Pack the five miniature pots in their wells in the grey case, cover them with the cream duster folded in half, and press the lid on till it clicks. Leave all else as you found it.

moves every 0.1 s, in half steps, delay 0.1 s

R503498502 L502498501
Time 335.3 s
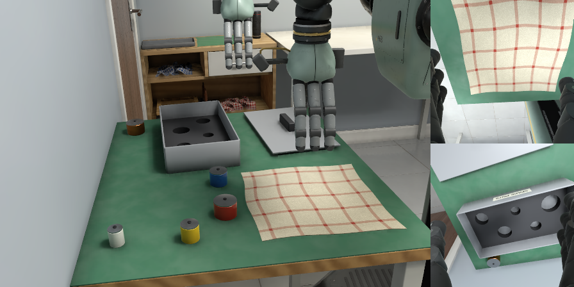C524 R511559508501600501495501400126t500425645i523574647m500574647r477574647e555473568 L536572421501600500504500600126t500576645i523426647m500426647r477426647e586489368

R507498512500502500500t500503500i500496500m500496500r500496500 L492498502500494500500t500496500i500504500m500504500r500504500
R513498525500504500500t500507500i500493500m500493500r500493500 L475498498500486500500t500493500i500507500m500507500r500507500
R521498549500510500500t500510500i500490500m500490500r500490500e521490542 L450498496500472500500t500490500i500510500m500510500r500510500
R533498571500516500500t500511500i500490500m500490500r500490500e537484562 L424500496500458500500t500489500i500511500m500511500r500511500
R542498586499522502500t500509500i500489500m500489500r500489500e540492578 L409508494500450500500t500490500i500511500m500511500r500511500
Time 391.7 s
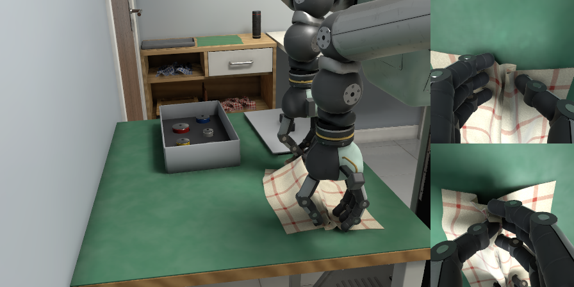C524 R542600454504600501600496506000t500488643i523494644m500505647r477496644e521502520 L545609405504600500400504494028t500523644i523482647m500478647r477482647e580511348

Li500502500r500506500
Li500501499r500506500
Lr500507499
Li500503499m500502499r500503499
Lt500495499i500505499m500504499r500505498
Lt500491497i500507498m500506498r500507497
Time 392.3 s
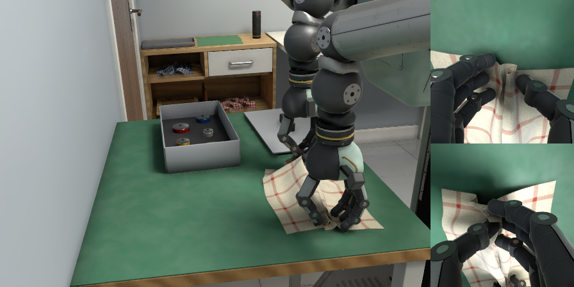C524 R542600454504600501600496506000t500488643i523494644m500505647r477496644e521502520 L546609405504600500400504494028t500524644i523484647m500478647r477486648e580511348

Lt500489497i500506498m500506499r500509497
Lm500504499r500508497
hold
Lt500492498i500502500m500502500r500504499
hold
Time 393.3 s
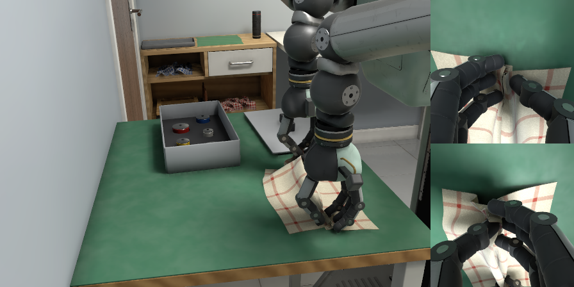C524 R542600454504600501600496506000t500488643i523494644m500505647r477496644e521502520 L545610405504600500400504494013t500517643i523493645m500486645r477495645e579511348

L509502501t500493498i500502499m500503499r500503499
L508502503i500502499
Li500503499m500502499r500503499
Lt500495499i500502500m500502500
L506500502
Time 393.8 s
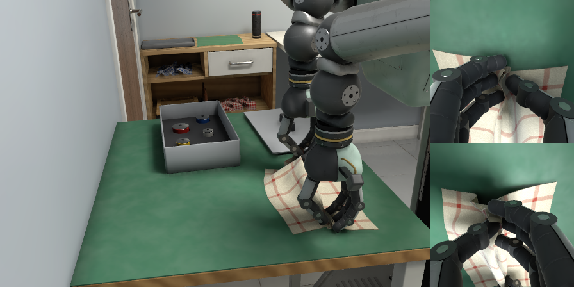C524 R542600454504600501600495506000t500488643i523494644m500505647r477496644e521502520 L545610405504600500400504494007t500513642i523495644m500489645r477497644e579511348

Li500501500r500502500
L505494503t500495499i500502500m500502500r500503500
L505484503
L503468502i500502500m500503500
L502458501t500496499i500502500r500503499e513480501
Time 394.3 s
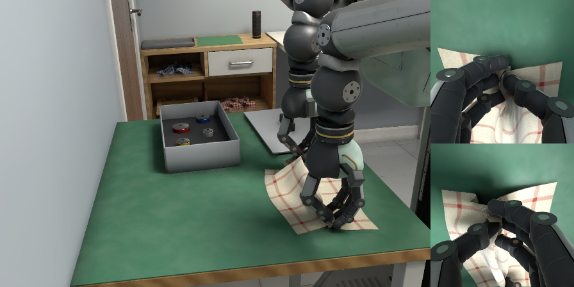C524 R542600454504600501600495506000t500488643i523494644m500505647r477496644e521502520 L546607405505600500400505494002t500510642i523498644m500489645r477499645e580511348

L502460501t500496499i500502500m500504499r500503499
L502466501i500502500
L502480501t500495499i500502500m500505499r500503500
hold
Lt500495498i500502499
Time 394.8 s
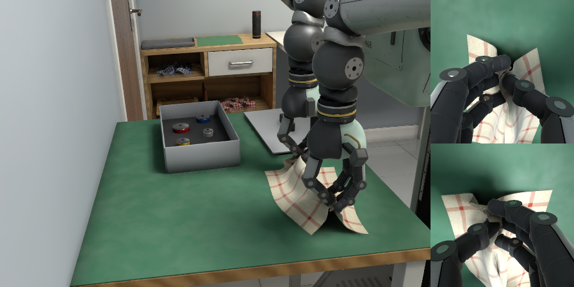C524 R542600454504600501600495506000t500488643i523494644m500505647r477496644e521502520 L546599405505600500400505494001t500509643i523500645m500490646r477502645e583507348

Lt500494498i500503499m500506498r500503499
Lr500503499
hold
Lm500507498r500503499
R502492501 L501492503t500494497
R503480502499500502500 L501480503499500502500i500501500
R502462504e512468508 L502460504500500504500t500493497
R500442507500500504500e526440512 L503440507
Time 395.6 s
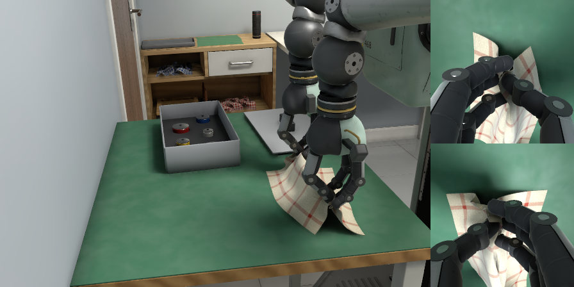C524 R542597454504600501600496507000t500488643i523494644m500505647r477496644e521501520 L545597405504600500400504494001t500508643i523502644m500490647r477504645e584506348

R498428518e524438525 L499428516501500503500
R492422535499500502500e516448549 L492424535500500504500i500501500m500508497
R480432556499500502500 L482432557e479424544
R474456578500500504500 L476456578499498502500e460420558
R468476591501498503500e507476590 L473474590e443436563
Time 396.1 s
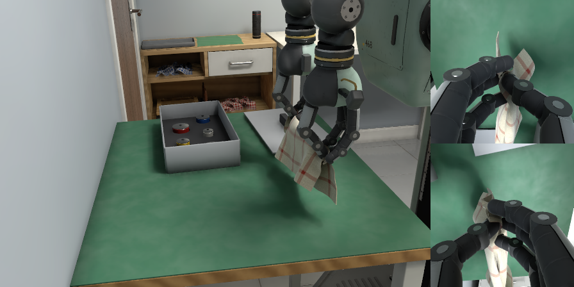C524 R538579463501600500600499506000t500488643i523494644m500505647r477496644e526486531 L542579414501600500400501494001t500508643i523502644m500490647r477504645e584494353

R467490593500496500500e515474591 L476490594502496501500e432454566
R465496592500494500500e515484591 L477498592502492501500
R463498591502492501500e511500590 L478500593502492501500e425484568
R462500592502492501500e512508589 L477500595502492501500e427492569
R462500592502492501500e518510587 L478500593503492499500e435488575
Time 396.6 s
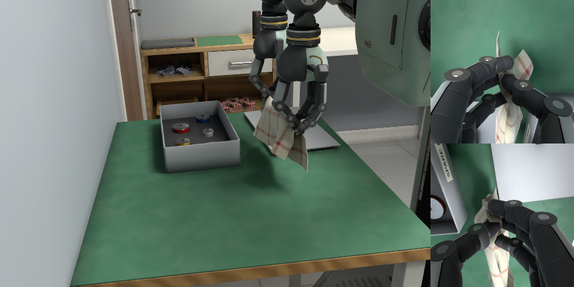C524 R528577488500600500599500512000t500488643i523494644m500505647r477496644e529482557 L535577439500600499401500488001t500508643i523503644m500490647r477504645e566481373

R464498593502492501500e521510585 L478500593503492499500e444488580
R464498593502492501500e525514583 L478500593502492501500
R464498589502492501500e530508572 L480498590502492501500
R466498578502492501500e537494557 L482498579500492500500
R468500568502494501500e531494544 L483502567500492500500
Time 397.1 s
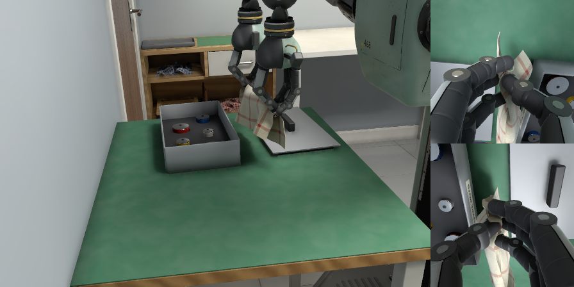C524 R518577513500600500598500520000t500488643i523494644m500505647r477496644e536485581 L528577464500600500402500481001t500508643i523503644m500490647r477504645e551478395

R463504562502494501500e520508539 L477506561502494501500
R459510550e506516528 L466512549502496501500
R448520536e492518512 L451520535
R443528518e479516491 L444528516
R442532501e471516479 L441534500
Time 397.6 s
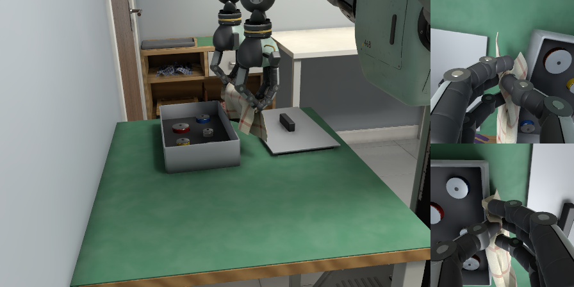C524 R507580527500600500597500523000t500488643i523494644m500505647r477496644e540487590 L520580478500600499403500476001t500508643i523503644m500490647r477504645e543480412

R442534491e466518471 L443534489
R444536488e462528471 L444536488
R447538490 L445538489
R449542491 L448542493
R447540490 L448540493
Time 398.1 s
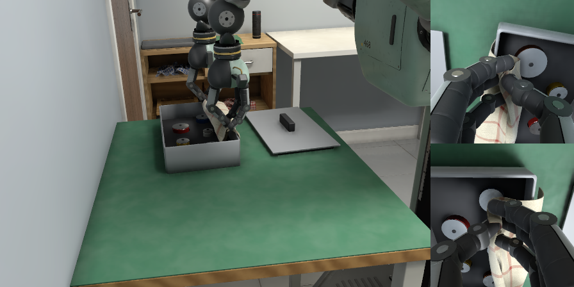C524 R489591525500600500597500523000t500488643i523494644m500505647r477496644e531493583 L502591477501600500403500477001t500508643i523503644m500490647r477504645e537487417

R444534490 L444536490
R444526490 L444528488
R447516490 L445516489
R453508491 L453506491
R464502493 L464504493
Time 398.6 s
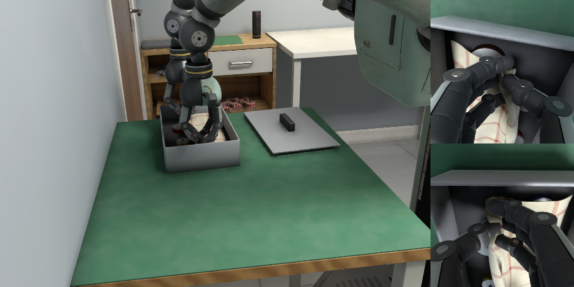C524 R475599523500600500597500523000t500488643i523494644m500505647r477496644e524499573 L487599475500600500403500477001t500508643i523503644m500490647r477504645e532495422

R477500495 L476502497
R491498496 L492498497
hold
hold
hold
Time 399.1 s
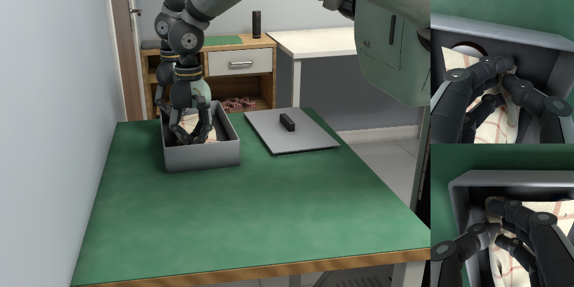C524 R469600522500600500597500523000t500488643i523494644m500505647r477496644e522500569 L482600474500600500403500477001t500508643i523503644m500490647r477504645e531497424

hold
hold
R504498498498500499500 L502500497
L503500495
hold
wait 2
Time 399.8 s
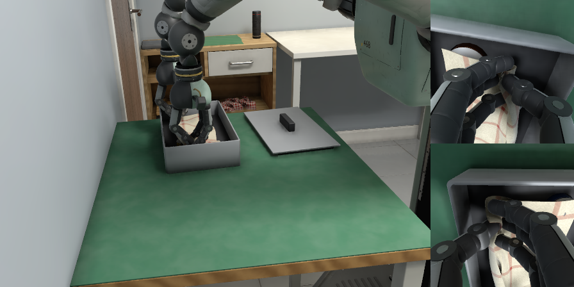C524 R469600522500600500597500523000t500488643i523494644m500505647r477496644e522501569 L482600473500600500403500477001t500508643i523503644m500490647r477504645e531497423

R502498497 L499498497
R503498495 L496498495
Rt500504499i500505501m500496498r500504501 L496498495t500497498i500497500m500505498r500497500
R501498498t500499501i500514503m500504499r500513502 L498498496t500503501i500489502m500499500r500488502
R501496498t500496502i500514502m500509500r500518503 L497498498t500508502i500485502m500496500r500482502
R501496498t500495502i500515502m500509500r500515502 L497496498t500508502i500484502m500495500
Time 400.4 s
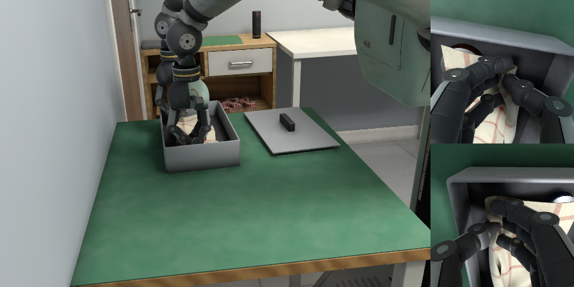C524 R469599522500600500597500523000t500488643i523498645m500506647r477499645e521501569 L481600473500600500403500477001t500509643i523500645m500490647r477501645e531497424

R499494497i500511501r500510501 L497496498t500507502r500490501
R499494497 L497494498t500504501i500495501m500498500
R498492499 L494492498t500502500r500498500
R497490498 L492488497
R494486498 L492486497
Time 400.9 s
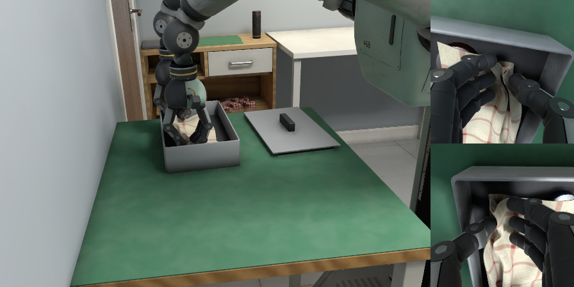C524 R469598522500600500597500523013t500484645i523514647m500515647r477515647e521500568 L479599473500600500403500477014t500517645i523485647m500485647r477486647e531497424

R492480497 L489480498
R491470496 L488470497
R489462498 L491464496
R492462509 L503466502
R496470521 L521472511t500502500i500498500m500498500r500498500
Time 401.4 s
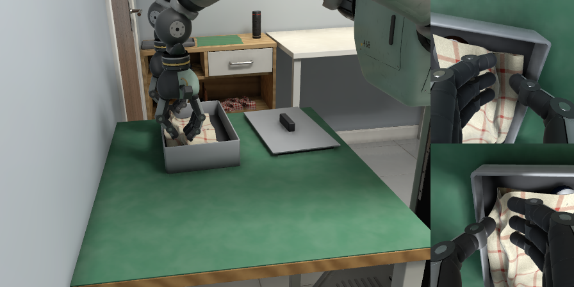C524 R466592521500600500597500523014t500484645i523515647m500515647r477515647e522498566 L475592472500600500403500477014t500517645i523485647m500485647r477485647e532494426

R495476549e514484516 L545478526t500505500i500495500m500495500r500495500e512478500
R493480574 L568484539500502500500t500508500i500491500m500491500r500491500
R493484593 L586488548500504500500
R492490602 L591492551t500505500
R488494604502500501500 L590496553500502500500
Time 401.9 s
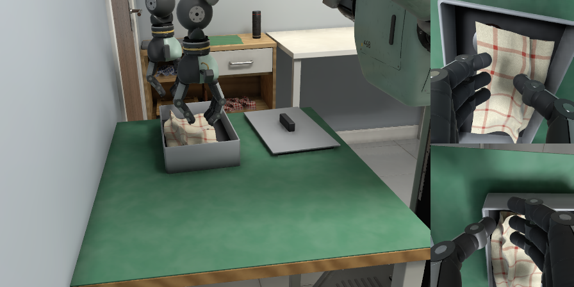C524 R463586537500600499597500523014t500484645i523515647m500515647r477515647e526494573 L489587481500600500402500478027t500523645i523478647m500478647r477478647e535488425

R489496602 L592498552
R491498596 L592498552501502498500e505492522
R490498589 L594498553501504498500
R495496568e501518517 L592500552
R498496544 L591502551501502498500
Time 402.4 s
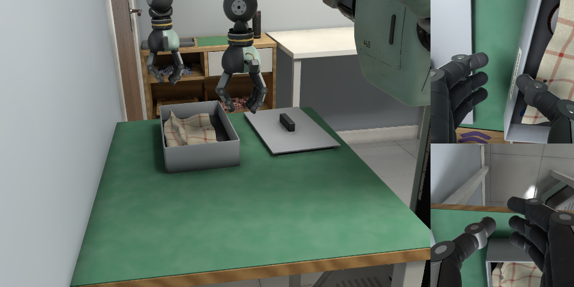C524 R460586562500600499597500523014t500484645i523515647m500515647r477515647e531495584 L511587494499600500402499480031t500525645i523476647m500476647r477476647e537486430

R499498521 L591506551501504498500
L589510550
L586520548500502500500e502510556
L574530540500502500500e501514553
R503498499 L551534528
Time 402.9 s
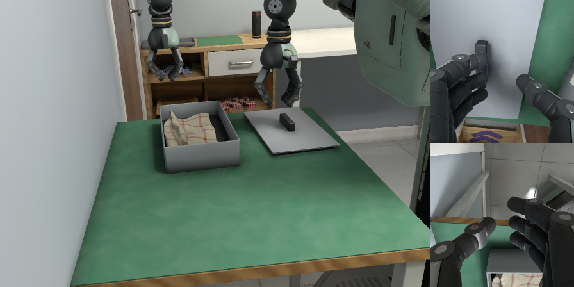C524 R459586571500600500597500523014t500484645i523515647m500515647r477515647e531497586 L538589510500600500402499482031t500525645i523476647m500476647r477476647e538487442

L525530513
L511518502
R502498497 L504506498
hold
hold
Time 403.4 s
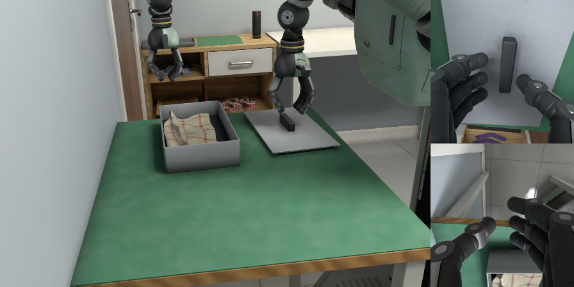C524 R459586571500600500597500523014t500484645i523515647m500515647r477515647e531497586 L545596515500600500401500483032t500525645i523476647m500476647r477476647e537491448

L497508501
L493520500t500498500i500503500m500502500r500502500
L494532498i500502500r500501500
L497538498t500493498i500505499m500504499r500504499
L500532500t500498500m500503500r500503500
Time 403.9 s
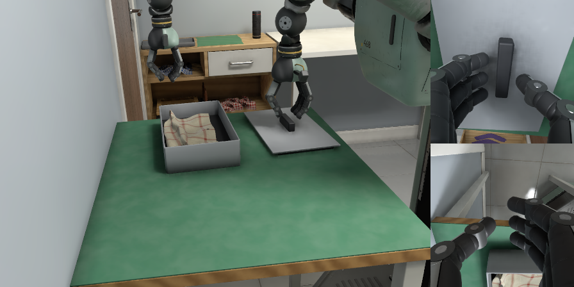C524 R459586571500600500597500523014t500484645i523515647m500515647r477515647e531497586 L543600515500600500401500483029t500524645i523477647m500477647r477477647e536493449

L501522498t500496500i500506500m500505500r500506500
L501512498t500497501m500504500
Lt500496501i500504500m500505500r500505500
Lt500496500i500505500m500505500r500505500
Lt500495500m500505500r500505500
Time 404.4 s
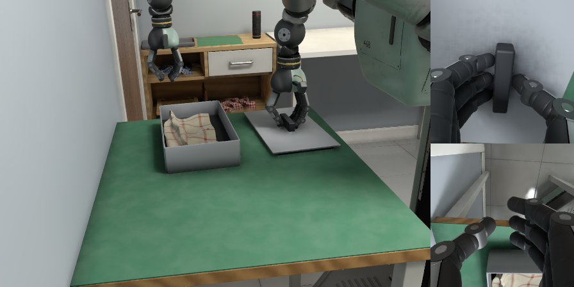C524 R459586571500600500597500523014t500484645i523515647m500515647r477515647e531497586 L543606515500600500401500483020t500520645i523483647m500482647r477482647e534497451

Lt500494498i500504499m500502499r500503499
Lt500487494i500507497m500506497r500506497
Lt500482491i500510495m500508496r500509496
L501496498t500485493i500508496m500507497r500508497
L501480498t500484493i500510496m500508497r500509497
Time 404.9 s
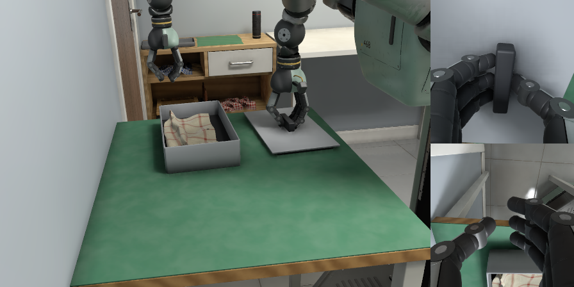C524 R459586571500600500597500523014t500484645i523515647m500515647r477515647e531497586 L543606515500600500401500483013t500516644i523486646m500485646r477485646e534497451

L499462497t500483493m500509497r500510497
L490442494i500511496
L478426490e516456472
L458426487500502500500e517456470
L441436484e514468471
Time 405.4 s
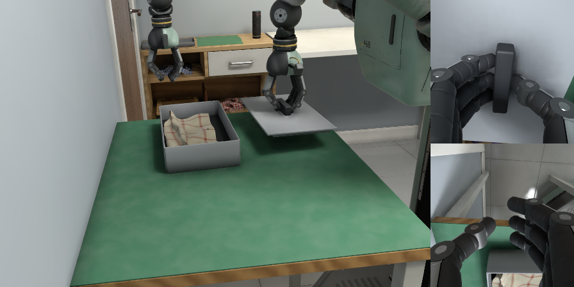C524 R459586571500600500597500523014t500484645i523515647m500515647r477515647e531497586 L539592514500600500401500483013t500516644i523486646m500485646r477485647e537490446

L430452479e509480475
L421466478e505488482
L417480478e500496488
L414488475500502500500t500484493i500510497e498502496
L415494474e494506501
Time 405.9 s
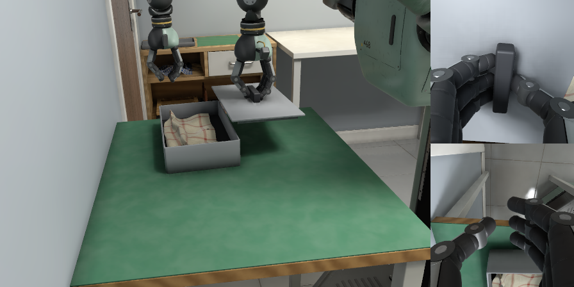C524 R459586571500600500597500523014t500484645i523515647m500515647r477515647e531497586 L517583508500600500401500484013t500516644i523486646m500485646r477485647e539485440

L414498475e493510507
L414500475e494514513
L416502475
L418506476
L424508477t500485494m500508498
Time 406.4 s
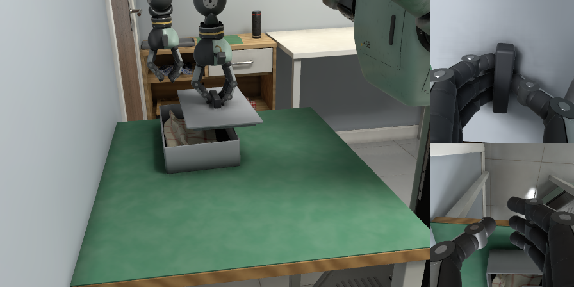C524 R459586571500600500597500523014t500484645i523515647m500515647r477515647e531497586 L493583501501600500401501485013t500516644i523486647m500485646r477485647e537487442

L444514483
L467516488501502503500
L487508494
Lt500486494i500509497m500507497r500508497
Li500508497
